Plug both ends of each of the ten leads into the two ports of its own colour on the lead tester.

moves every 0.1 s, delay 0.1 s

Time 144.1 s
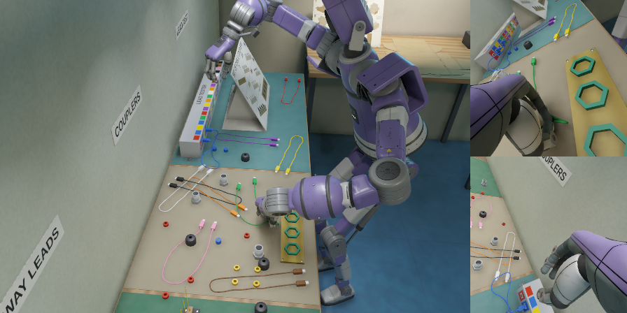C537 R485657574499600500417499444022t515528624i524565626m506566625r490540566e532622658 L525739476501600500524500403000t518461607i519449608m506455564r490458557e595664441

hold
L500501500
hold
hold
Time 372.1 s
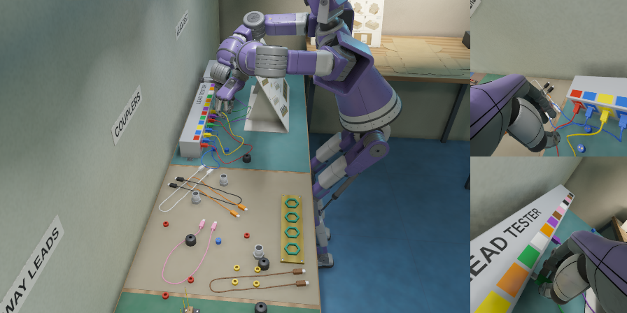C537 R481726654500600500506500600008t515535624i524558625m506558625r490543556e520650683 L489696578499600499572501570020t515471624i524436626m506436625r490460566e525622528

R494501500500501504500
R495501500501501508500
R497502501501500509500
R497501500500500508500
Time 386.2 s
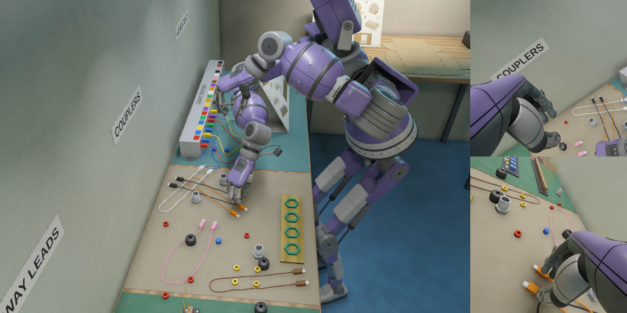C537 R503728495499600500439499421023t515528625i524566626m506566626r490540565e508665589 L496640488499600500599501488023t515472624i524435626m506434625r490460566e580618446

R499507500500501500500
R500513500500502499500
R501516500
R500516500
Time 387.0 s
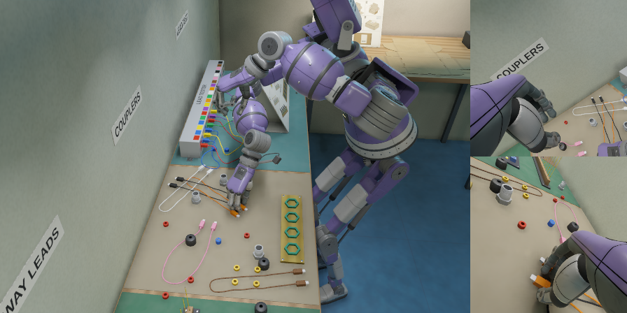C537 R503736495500600500438500422023t515528625i524566626m506566625r490540565e510671588 L496640488499600500599501488023t515472624i524435626m506434625r490460566e580618446

hold
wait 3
Rm500502501
Rt500504500i500496500m500499501
Rt500507499i500494499m500496500
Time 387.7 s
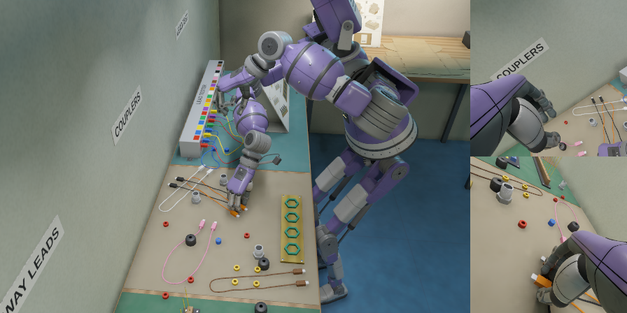C537 R503736495499600500438499422021t515529625i524565626m506565625r490540565e510671588 L497640488499600500599501488023t515472624i524435626m506434625r490460566e580618446

Ri500494500m500495500
Rt500506500i500494500m500495500
Ri500495500m500495500
Rt500499500i500500499m500497500
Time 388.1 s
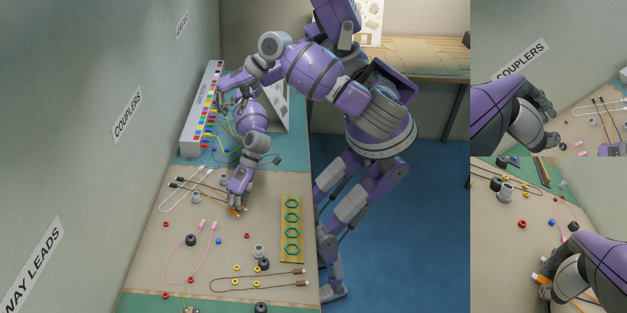C537 R503736495499600500438499422010t515534625i524559626m506560626r490540565e510671588 L496640488499600500599501488023t515472624i524435626m506434625r490460566e580618446

Rt500505498i499497499m500498499
Rt501511496i499494498m500496498r500500498
Rt501516495i498492498m500495497r500500497 L500501500
R500497500 L500506500500505500500
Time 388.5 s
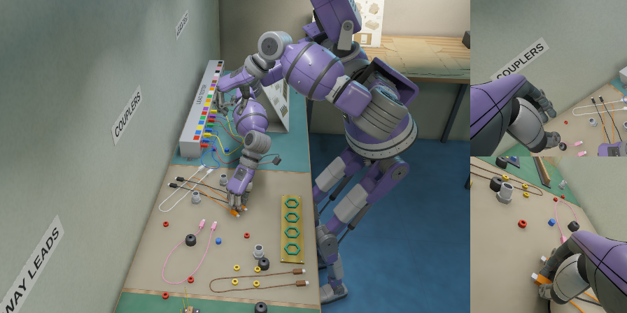C537 R503736495500600500438500422009t515535624i524558626m507559625r490541564e510671588 L496640488499600500599501488023t515472624i524435626m506434625r490460566e580618446

R500492500i498492497m499493497r500500497 L500514500500511500500
R500484500r500500497e496488500 L500526500500520500500
R499477502 L500536500500528500500
R494471508r500501497 L500541499500532500500
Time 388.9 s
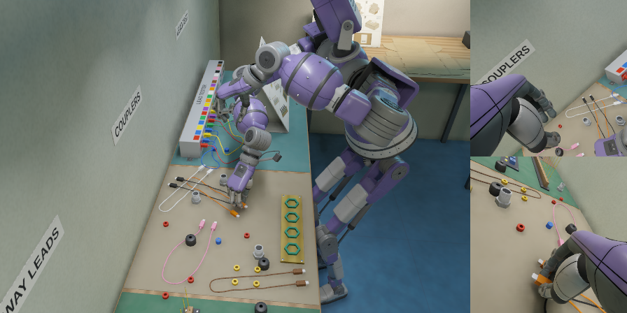C537 R503731495499600500438499422008t515535624i523558625m506558625r490541560e509667589 L497649488499600500593501463023t515472624i524435626m506434625r490460566e581624444

R488468517 L499545500501534500500
R481469528 L499545501501535500500
R476473536r500501498e488479537 L499544501500534500500
R474474540 L500544500500535500500e485515503
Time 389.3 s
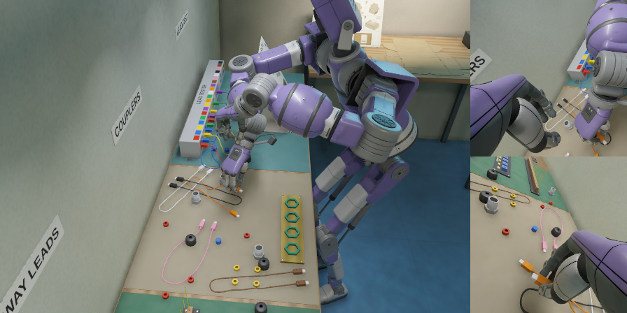C537 R496718506499600500438499422008t515535624i523558625m506558625r490542558e504659600 L496668488500600502565501424023t515472624i524435626m506434625r490460566e578634443

R476476538 L500543500500534500500e480514506
R480481530500500501500r500501499 L500545500500535500500
R487489520 L499545500500535501500
R494495509 L499544500500534501500
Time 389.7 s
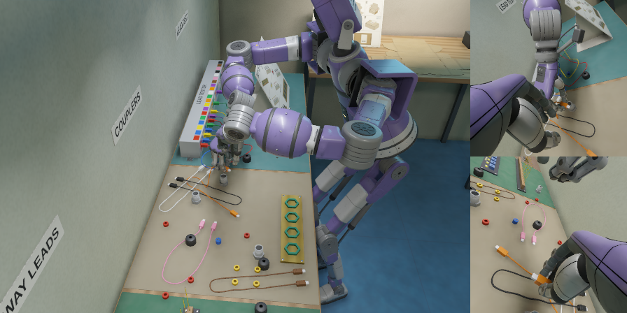C537 R488711518499600499438499422008t515535624i523558625m506558625r490543556e503653613 L496685488500600502522502402023t515472624i524435626m506434625r490460566e569641446

R497497503 L500544500499534500500
L500544500499534500500e469517519
L499543500499534500500e469516522
L499544501500535500500e468517525
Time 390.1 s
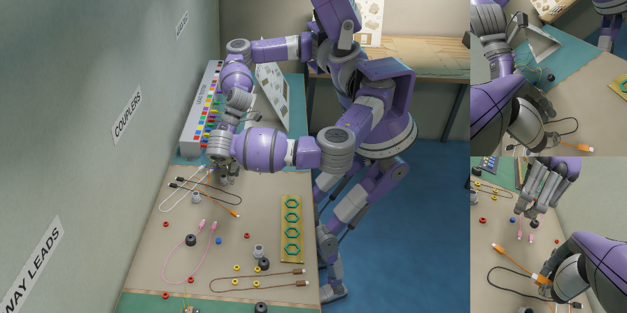C537 R488710519498600500438499422008t515535624i523558625m506558625r490543556e503653614 L496704488501600501474502404023t515472624i524435626m506434625r490460566e557649454

L499544501500534500500e469518528
L500544500499530501500
L500543500499525501500
L501534500499515500500
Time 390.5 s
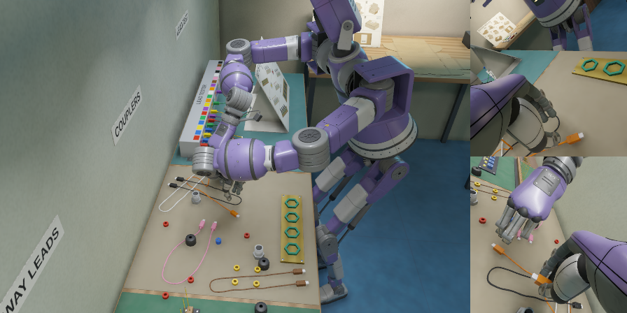C537 R487710519499600500438499422008t515535624i523558625m506558625r490543556e503653614 L496722488501600501436502423023t515472624i524435626m506434625r490460566e546657464

L500521500500506500500
L499510500
hold
hold
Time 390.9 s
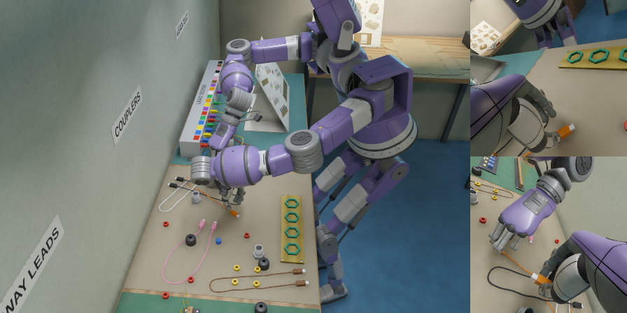C537 R488710519499600500438499422008t515535624i523558625m506558625r490543556e503653614 L496727488502600501432502427023t515472624i524435626m506434625r490460566e544660467

hold
hold
L501503500
L501507500499499501500
L502513500
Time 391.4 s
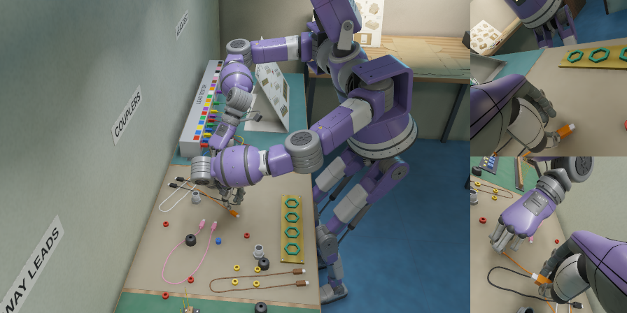C537 R488710519499600500438499422008t515535624i523558625m506558625r490543556e503653614 L496729488501600500432501426023t515472624i524435626m506434625r490460566e545660467

L502516499499499501500
L501516500
L500513500
L500509500
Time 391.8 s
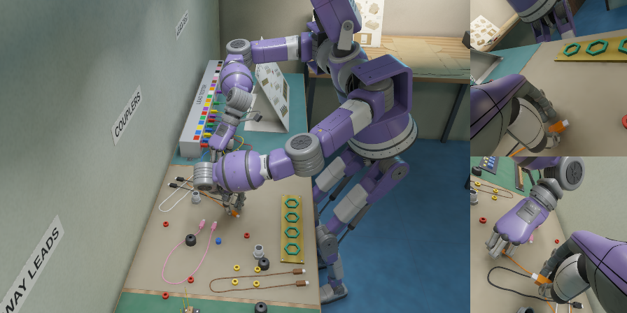C537 R488710519499600500438499422008t515535624i523558625m506558625r490543556e503653614 L497735488500600500433500426023t515472624i524435626m506434625r490460566e545663468

L500506500
hold
L500501500
hold
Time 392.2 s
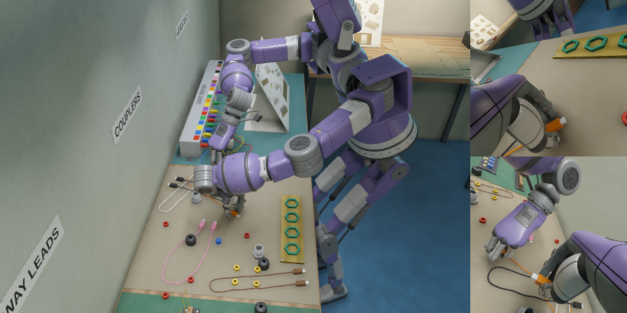C537 R488710519499600500438499422008t515535624i523558625m506558625r490543556e503653614 L497736488500600500433500426023t515472624i524435626m506434625r490460566e545664468

hold
Lt500496500i500506500m500505500
hold
Li500506500m500505500
Lt500496501i500506500m500506500
Li500506500m500505500
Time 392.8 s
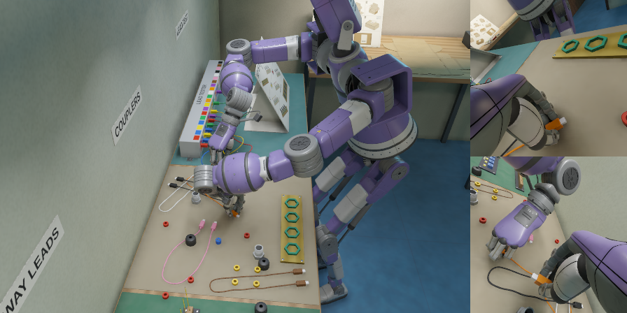C537 R488710519499600500438499422008t515535624i523558625m506558625r490543556e503653614 L497736488500600500433500426012t515468624i524441626m506440626r490460566e545664468

Lt500496500i500507500m500506500
Rt502515495i499493498 Lt500496499i499503499m500502499
Lt501490496i499505497m500504497r500500498
Lt502484494i498506496m500505496r500500497
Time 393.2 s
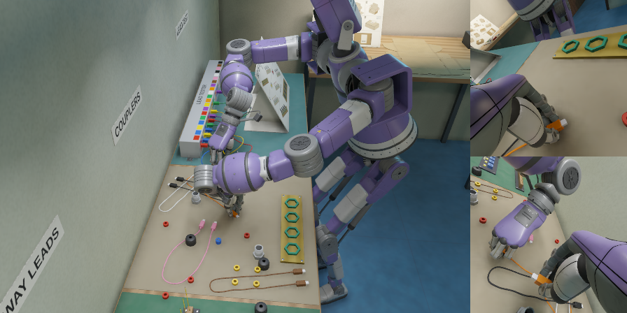C537 R488710519499600500438499422008t515535624i523558626m506558625r490543556e503653614 L497736488500600499433500426009t515468625i524444626m506443626r490460566e545664468

Lt502484494i499507497m499506497
R503500498 L500498500r500500497
R507500495 L500494500i498508497m499507497r500500497
R515500489 L501487499t502486496i498509497e502490493
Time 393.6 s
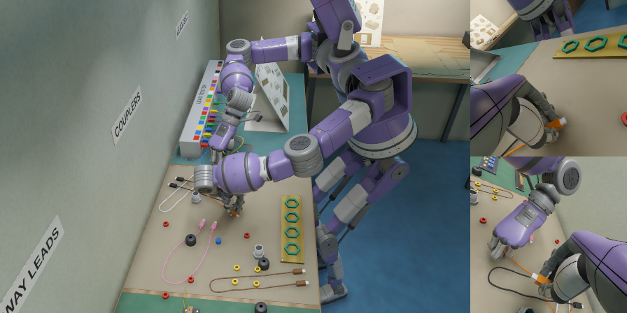C537 R489710518499600500438499422008t515535624i523558626m506558625r490543556e503653613 L497735488500600499433500426008t515466624i524443626m506442625r490460562e545664468

R522499482500499500500 L502480496r500500497e504486490
R529499477 L505476489
R531498476500499500500 L509478478
R532500476500499500500 L513482470r500499498
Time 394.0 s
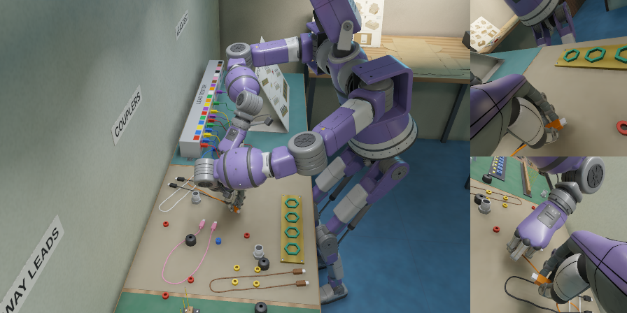C537 R499710510499600500439499421008t515535624i523558626m506558625r490543556e503655604 L499727483500600499433499426008t515466624i524444626m506442625r490459559e548658463

R531499476500499500500e504500471 L515484466
R531499476500498500500e505499470 L515484467501500499500
R530499476e506500470 L515484467r500499498
R532500476 L515484466
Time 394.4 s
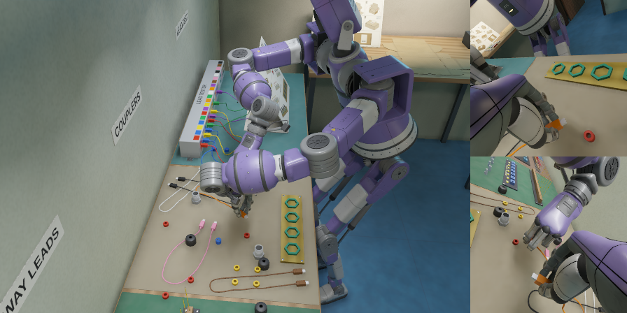C537 R512709500499600500440499420008t515535624i523558626m506558625r490543556e505655592 L505720470501600500433501426008t515466624i524444626m506442625r490458557e555655456

R531499476500499500500 L515485465
R530499476 L514485466e511490491
R530499476500498500500e514514471 L514485467500500499500e510490493
R527499480e514515476 L512486472e508492494
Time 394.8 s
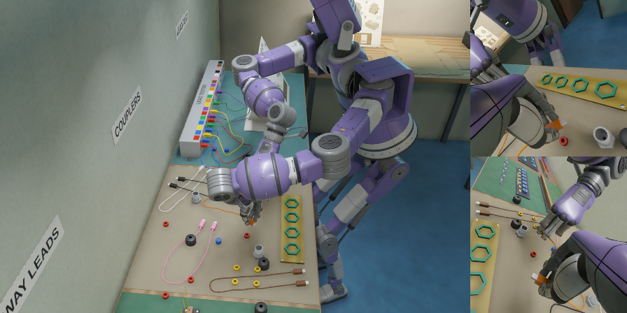C537 R525709490499600500442499419008t515535624i523558626m506558625r490543556e509657580 L511714455501600501433501426008t515466624i524444626m506442625r490458556e560651451

R519500486 L509491480e505496496
R510499492 L505494488
R505500497
hold
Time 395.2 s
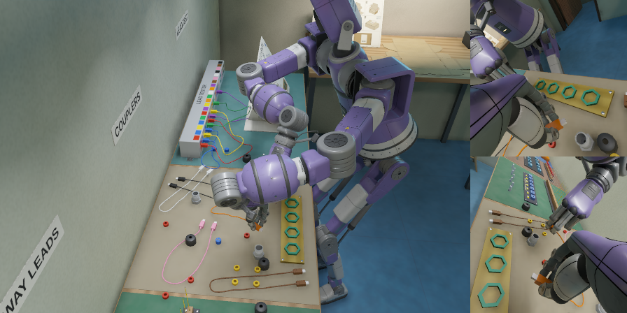C537 R530709486499600500442499419008t515535624i523558626m506558625r490543556e512660575 L513711450501600501433501426008t515466624i524444626m506442625r490458556e561650450

R500500500 L500500500
hold
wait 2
R497498504500503500500 L499497503500497500500
R492495511500508500500 L497491508500492500500
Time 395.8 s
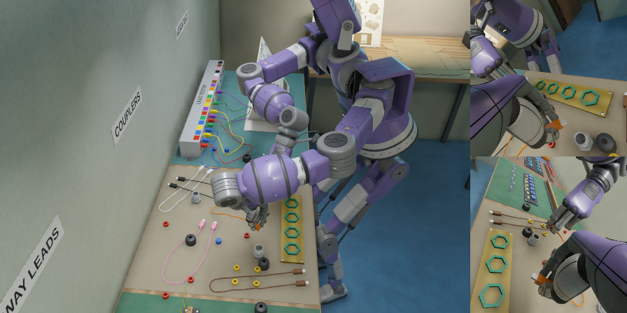C537 R530709486499600500441499419008t515535624i523558626m506558625r490543556e512660575 L513711450501600501434501425008t515466624i524444626m506442625r490458556e562650450

R485489523500515500500 L494480517500484500500
R478483536500524500500 L491470525500475500500
R472479545500530500500e489491522 L488463531500469500500
R470478548501533500500e489489523 L488461534501466500500
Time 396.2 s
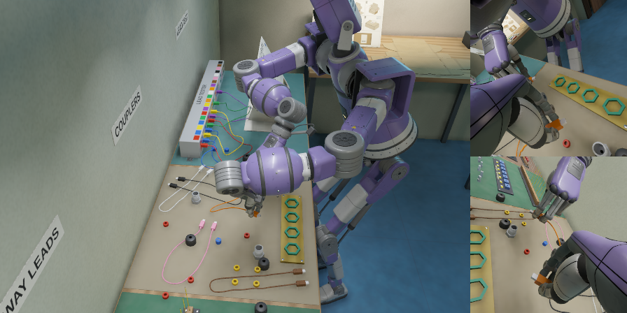C537 R522703499499600500420499440008t515535624i523558626m506558625r490543556e508658582 L510700459501600500460501408008t515466624i524444626m506442625r490458556e567646447

R468476549501534500500e489479523 L487459535501465500500
R469477549501533500500e489464523 L488460534501465500500
R468476549501534500500e490448524 L487459534501465500500
R469477550501534500500e494442525 L488460534501466500500e518483495
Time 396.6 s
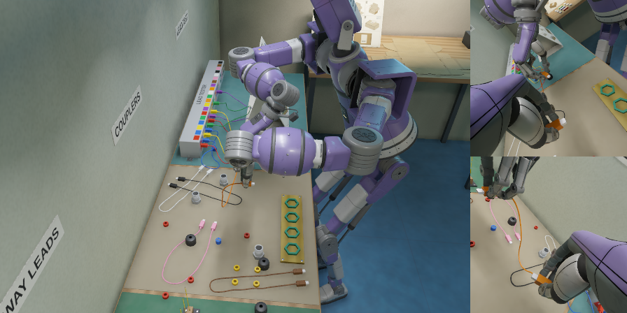C537 R509693519499600500401499483008t515535624i523558626m506558625r490543556e504645592 L505684473501600501508501400008t515466624i524444626m506442625r490458556e575641443

R469476550501534500500e500440525 L489465530501470501500
R469476550501534500500e505441526 L492475522500478501500e507491498
R468476550501535500500e510443525 L495486513500487500500e505495499
R468476549501534500500e515445523 L498495505501494500500
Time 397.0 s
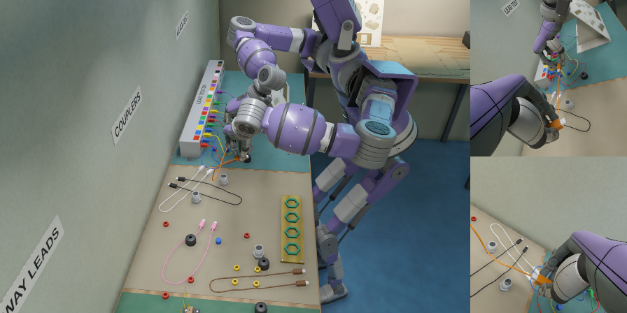C537 R497684539500600501405499530008t515535624i523558626m506558625r490543556e505622603 L501673483500600501540501408008t515466624i524444626m506442625r490458556e578636442

R468475549500534500500e515456523
R470477547500533500500e510475523
R474480542501529500500e509481519
R481485530501521500500e508485511
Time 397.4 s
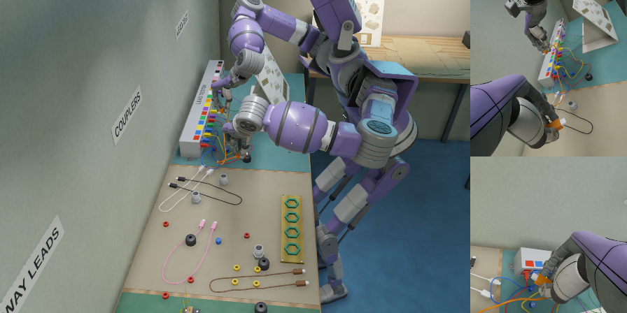C537 R485675559500600501428499570008t515535624i523558626m506558625r490543556e510609613 L501672483500600502541502409008t515466624i524444626m506442625r490458556e579636442

R489491517501512500500e505491506
R495497507
R499499502500501500500
hold
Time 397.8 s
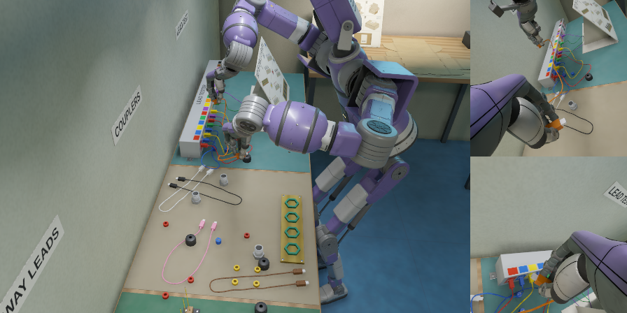C537 R482672563500600501436499577008t515535624i523558626m506558625r490543556e511607614 L501672483500600502541502409008t515466624i524444626m506442625r490458556e579636442

R500500500
B500499499
B500496498
B500492495
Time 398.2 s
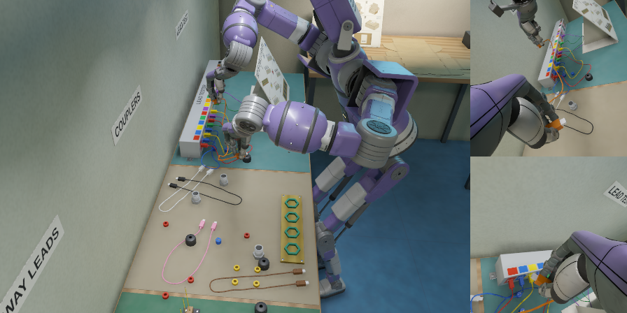C537 R482672564500600501436499577008t515535624i523558626m506558625r490543556e511607615 L501672484500600502541502409008t515466624i524444626m506442625r490458556e578636443

B499488492
B499484489
L500499501 B499480488
B499476485
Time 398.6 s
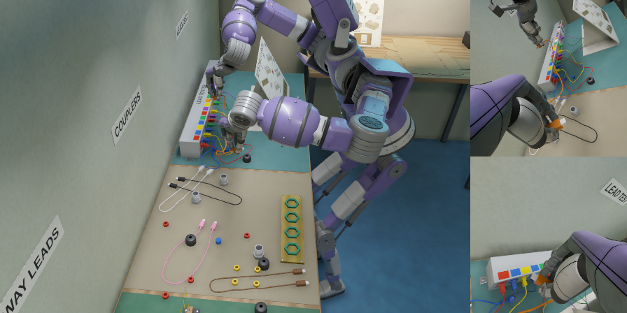C537 R481672573500600501439499579008t515535624i523558626m506558625r490543556e512607624 L498672493500600502538502408008t515466624i524444626m506442625r490458556e573636450

B498473483
B498470480
B498466479
B498464477
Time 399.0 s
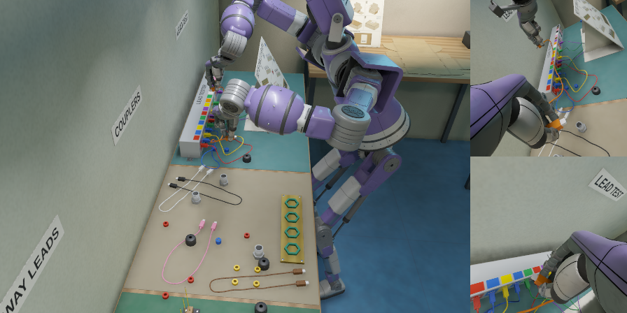C537 R479672592500600501443499582008t515535624i523558626m506558625r490543556e513607641 L492672511500600502533502406008t515466624i524444626m506442625r490458556e565636464

B497462476
Li497509496r500499500 B497462475
Rt501514495 Lm500506497 B497460475
B497459474
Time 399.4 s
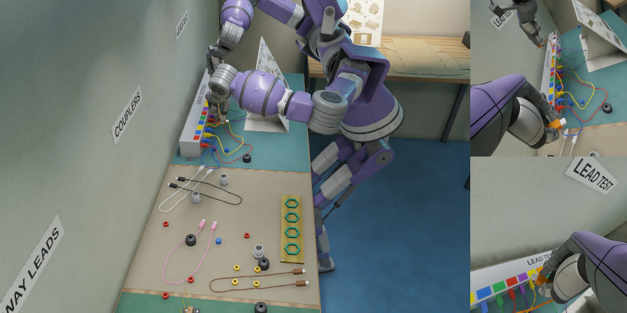C537 R479672617501600501449499586008t515535624i523558626m506558625r490543556e516607663 L486672534500600502527502404008t515466624i523444625m506443625r490457556e556636483

B497459474
B497461474
B497460474
B497462476
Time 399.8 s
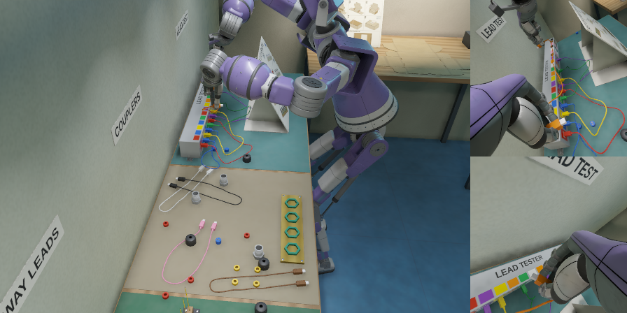C537 R480673643501600501455500589008t515535624i523558626m506559625r490543556e521607686 L481672560500600502519502402008t515466624i523444625m506443625r490457556e547636503

B498463477
B498466478
B498468479
B498471482
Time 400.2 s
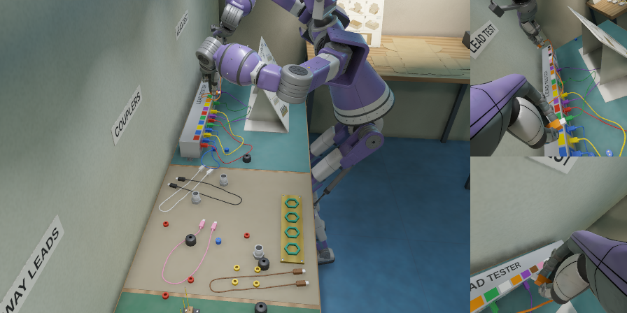C537 R483673665501600501461500592008t515535624i523558626m506559625r490543556e526607706 L478672583501600502513502401008t515466624i523444625m506443625r490457556e541636522

B498474484
Lt502485495i499508497m500505498 B499478486
B499482488
B499485490
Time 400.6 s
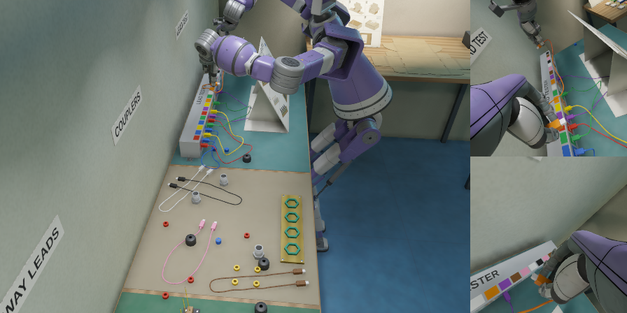C537 R486673680501600501465500594008t515535624i523558626m506559625r490543556e530607719 L478672598501600502509502400008t515466624i523444625m507443625r490457556e537636534

B499489492
B500493496
hold
hold
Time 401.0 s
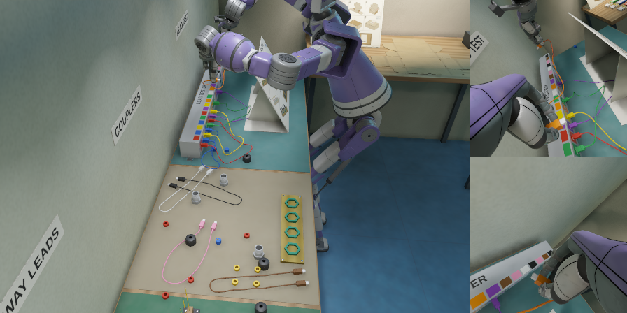C537 R487672685501600501466500594008t515535624i523558626m506559625r490543556e532607723 L478672603501600502507502400008t515466624i523444625m507442625r490457556e536636538

hold
hold
hold
hold
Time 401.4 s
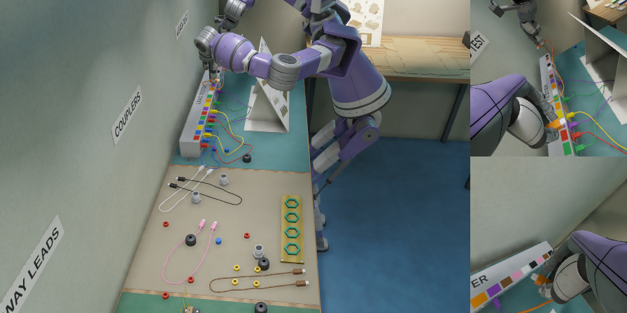C537 R487672685501600501466499594008t515535624i523558626m506559625r490543556e532607723 L477672603501600502507502400008t515466624i523444625m507442625r490457556e536636538

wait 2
R500501500 L500500500500499500500
R500509497500503500500t501518493i499490496m500491496 L500503500500495500500t503481493i498510497m499508497
R499521494500506500500t501519493 L500506499500489500500t503480492i498511496
R499538488500511500500 L499511498500480500500t503480493m499509496
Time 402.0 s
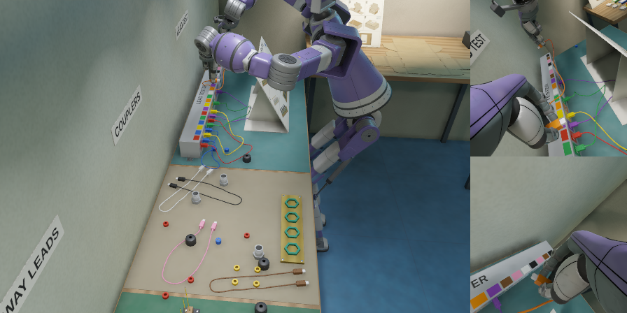C537 R487675684501600501469500595008t515535624i524558626m506559625r490543556e530609721 L477673603501600502512502401008t515466624i523443626m507442625r490457556e538636537

R498551484500514500500t502520493i498491497 L499515497500473500500
R498558482500516500500e478533470 L499518497500468500500
R498559483500517500500 L499518497500467500500
R498559483500516500500 L499518497501466501500
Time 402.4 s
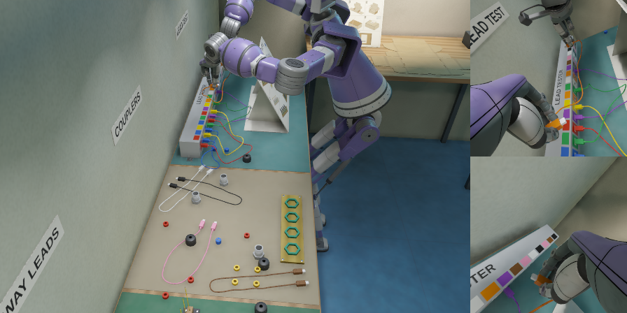C537 R486696678501600501489499599008t515536624i524558626m507559625r490543556e521622710 L477679602500600501549501413007t515466624i523443626m506442626r490457556e544638532

R498554486500513500500 L499517497501467501500
R499548490500509500500 L499518497500466500500e505499497
R500540496 L499518497500466500500
R500534499500501501500 L499518497500466500500
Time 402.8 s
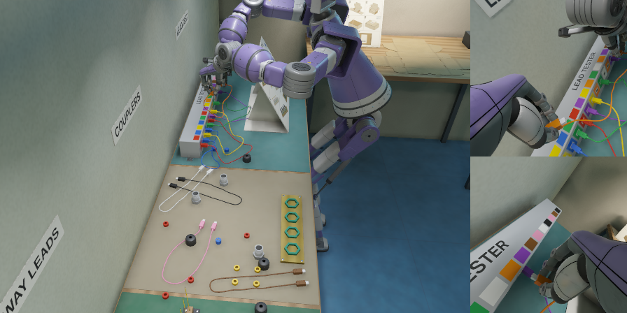C537 R485717673502600501506499600008t515536624i524558626m507559625r490543556e517637702 L476687600499600501583502445007t515466624i523443626m506442626r490457556e547638531

R499528500e499516494 L499518497500466500500
R497517500e499509494 L498518497500466500500
R496506500 L498518497500466500500
R497501501 L499518498500467500500
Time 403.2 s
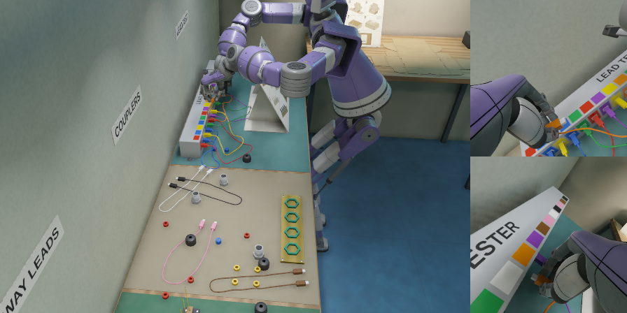C537 R485727673501600501506499600008t515536624i524558626m507559625r490543556e517642700 L476694599499600501599502489007t515466624i523443626m506442626r490457556e542640533

Rt503519493m499490495 L499516498500469501500
R500500500 L499514498500475501500
L499509498500483500500e487500510
L500504499500491500500
